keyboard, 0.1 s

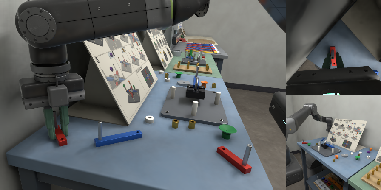R -171 242 380, 0 100 0, 82 0 57, 15. Camera 257, 2 36 93, 100 -5 0

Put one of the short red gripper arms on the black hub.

> r1 x7
